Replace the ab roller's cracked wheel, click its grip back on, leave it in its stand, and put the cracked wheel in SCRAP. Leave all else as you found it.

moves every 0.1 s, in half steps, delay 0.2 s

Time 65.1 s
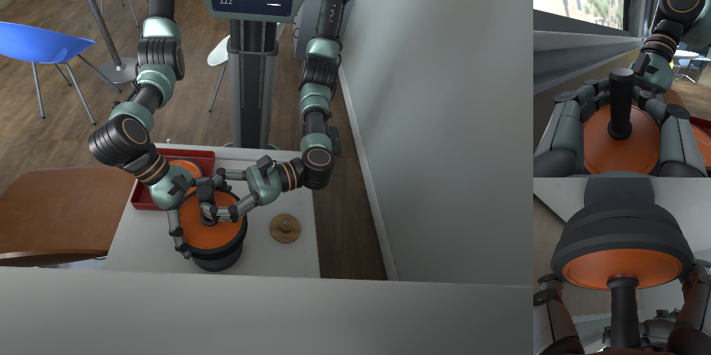C555 R474631312555580479536500593126t500415638i512584639m488585639e439595402 L476609311406504467467502594023t500520644i512479646m488479645e541604409

L507520504
L506508501
Rt500534510i500475509m500465510 L505498503
L505492503
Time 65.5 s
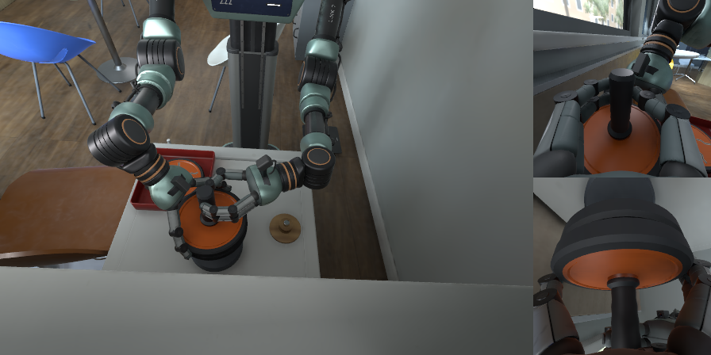C555 R474631311555580479535500594126t500415638i512584639m488585639e439595402 L476609311406505467467501594023t500520644i512480646m488479645e541605409

L504490505
L502490505
L502490505
hold
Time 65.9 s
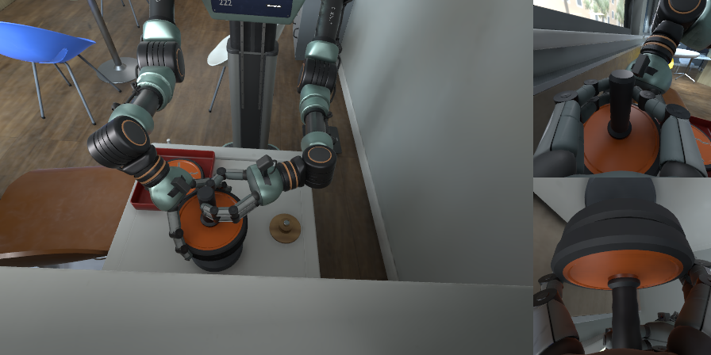C555 R474631311556581479535500594126t500416639i512585639m488586639e439595402 L477609311406507467467500594023t500520644i512480646m488479646e541605410

hold
R496500502t500516507i500487506m500482508 L504494505t500483493i500514496m500514496
Rt500499500i500500501m500500501 L504498505t500499500i500501500m500501500
Rt500499499i500501499m500501499 L502500504t500501500i500499500m500499500
R496498502t500498498i500502498m500502498 L504498505t500502500i500498500m500498500
R490488506t500497498i500503498m500503497 L517498510t500503499i500497499m500497499
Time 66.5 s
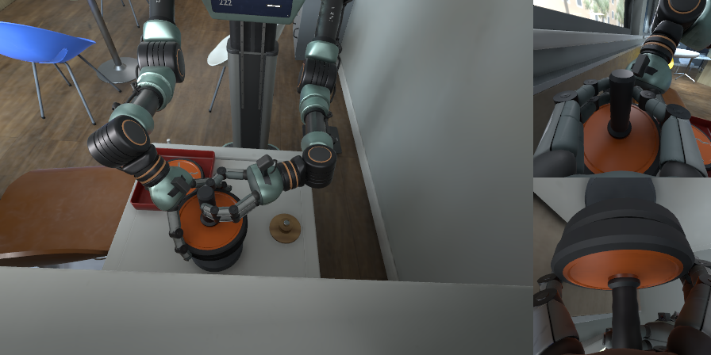C555 R474631311555581479535500594126t500414638i512587638m488587639e439595403 L477609311406507467467500594027t500521645i512478646m488477646e541606410

R483476509500500500500t500490493i500509495m500508495 L533496514t500508500i500492500m500492500
R475460511t500486488i500513492m500515490 L556488523t500516501i500485500m500485500
R471446515t500489491m500511493 L573480530t500513501i500488500m500489500
R461428519i500506496 L589476534m500493500
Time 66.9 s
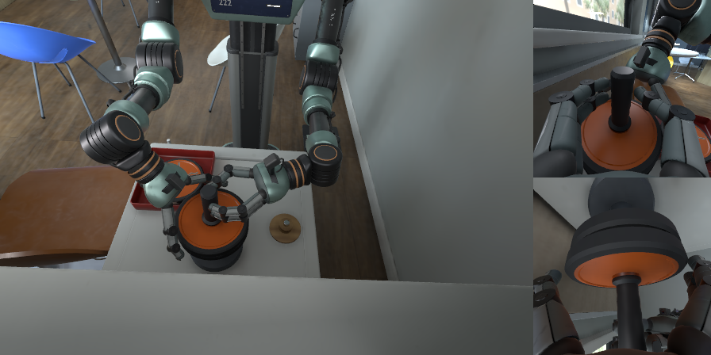C555 R472628312555581479536500593126t500407633i512593634m488594634e438596403 L481609313406507467467500594039t500528644i512472646m488472646e542607412

R459420520i500504497 L590472535t500503500i500497500
R455416518 L582474530
R460424518 L564480525
R463434516 L545486518t500501500
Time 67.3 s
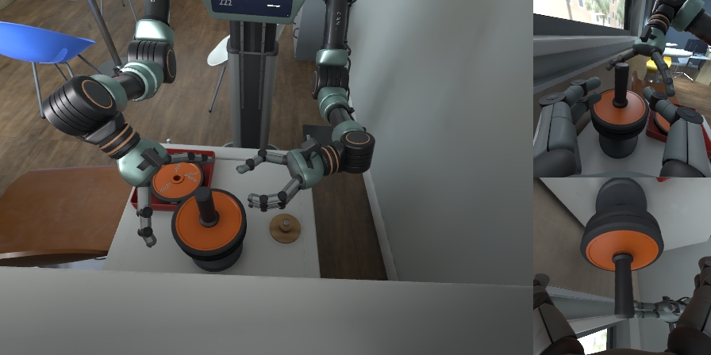C555 R464614315555581479536500593126t500399626i512600630m488602629e433595402 L499604319406507467467500594059t500538645i512463646m488462646e553613417

R473450512 L527490513
R482464508
R490478506 L502496504
R495490504
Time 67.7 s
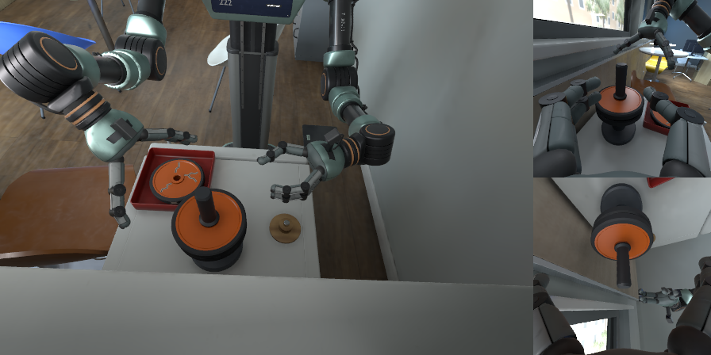C555 R457602317555581479536500593126t500399626i512600630m488602629e428592401 L508602322406507467467500594060t500539645i512462646m488462646e561615419

hold
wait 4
R501500503 L499498502
hold
hold
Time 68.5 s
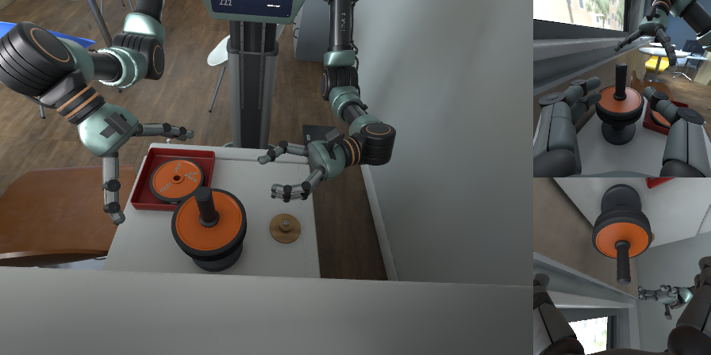C555 R456600318555581479535500594126t500399626i512600630m488602629e427591400 L508602322406507467467500594060t500539645i512462646m488462646e561615419

hold
hold
hold
hold
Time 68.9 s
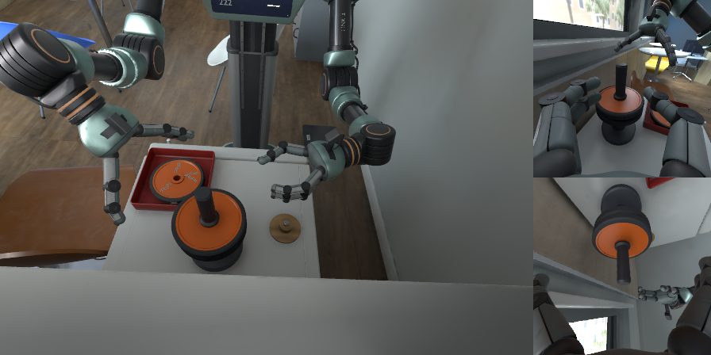C555 R456600318555581479535500594126t500399626i512600630m488602629e427591400 L507602322406507467467500594060t500539645i512462646m488462646e561615419

hold
hold
hold
hold
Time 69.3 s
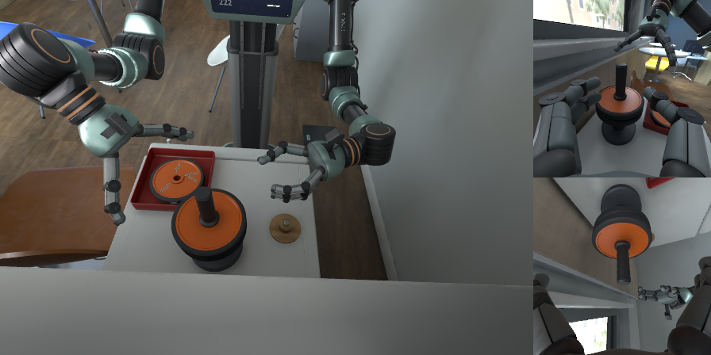C555 R456600318555581479535500594126t500399626i512600630m488602629e427591400 L507602322406507467467500594060t500539645i512462646m488462646e561615419

done
